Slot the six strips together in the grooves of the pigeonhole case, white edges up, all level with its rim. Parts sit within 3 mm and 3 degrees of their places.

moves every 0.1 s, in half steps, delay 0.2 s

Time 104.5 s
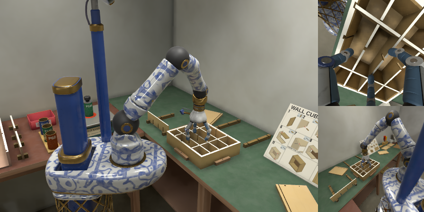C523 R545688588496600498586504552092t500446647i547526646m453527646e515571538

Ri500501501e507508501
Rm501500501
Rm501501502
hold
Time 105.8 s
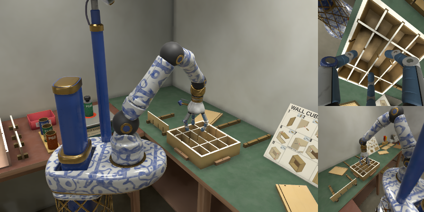C523 R541675593495600502586503552071t500457647i537522647m462522647e509566536

R432502586522500510500t500512500i489494500m510494500
R432502586523500512500t500503499i496498499m503498499
R432502586523500512500t500511496i487492495m513492495
R431502588523500512500t500503500i497498500m503498500e518520523
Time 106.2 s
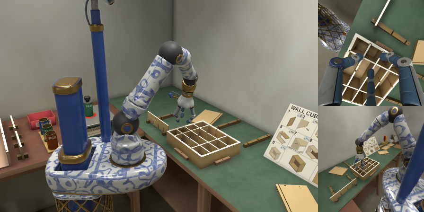C523 R527673611487598516586503552042t500473647i525515647m474515647e508566539

R433504587522502510500m502499501e520522526
R433504587522502510500t500502500i496498499m504498499
R432502586522500510500t500513495i483490492m517491492
R433506583522500510500t500499501i501500501m499501501
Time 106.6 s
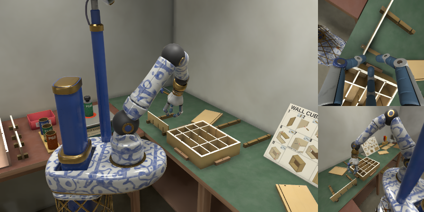C523 R512674630480593531586502552029t500478646i519511646m480511646e511570545

R448520566519500509500
R462532549516500506500t500492503
R479534528m496502502
R491530510
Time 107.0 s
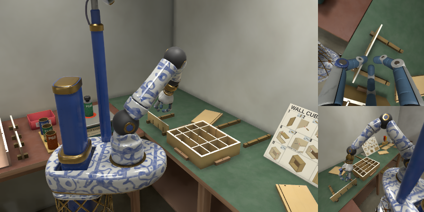C523 R499675647473586543586501552021t500480646i515509645m484509645e514576553

R498518501
R500508500
hold
hold
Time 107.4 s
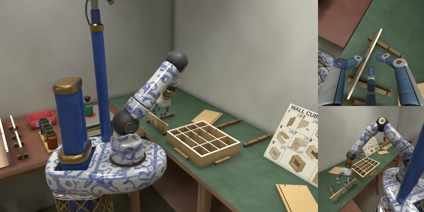C523 R496681651472584546586500552029t500477647i519511647m480512647e516580557

R502500499501500502500
hold
hold
R498518501
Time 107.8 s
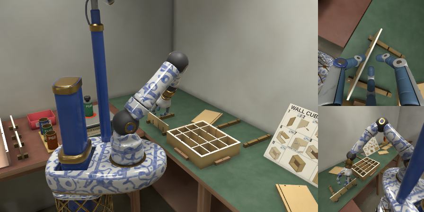C523 R496682651472584546586500552029t500477647i519511647m480512647e516580557

R498536501
R498548501
R500548500501502497500t500503500i497499500m503498500
R500542500t500509500i496498500m505497500
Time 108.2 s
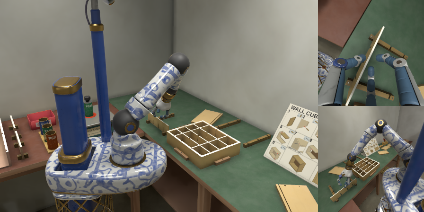C523 R496687651472584546586500552029t500477647i519511647m480512647e517582558

R499532498500500500500t500505500i495498500
R501518497t500505500i496497500m505497500
Rt500504500i496497500m505497500
Rt500503499i497498499m503498498
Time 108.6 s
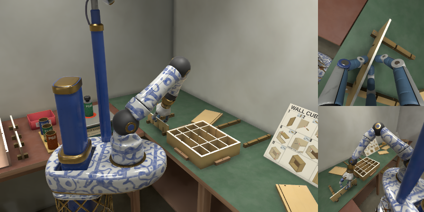C523 R496695651472584547586500552019t500484647i515509647m485509647e519587562

Rt500509496i489494494m511493494
Rt500502500i496498500m504497500
Rt500499500m497501501
Rt500499500i500499502m495502502
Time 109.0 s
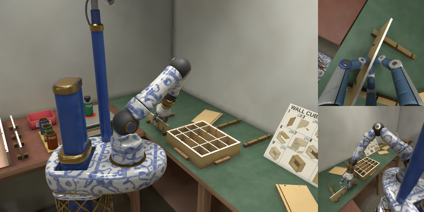C523 R496695651472584547586500551006t500488646i509506644m492506645e519588562

Ri497497501
Ri496497500
Rt500503499i496497498m503498499
Rt500513494i486491490m515491491
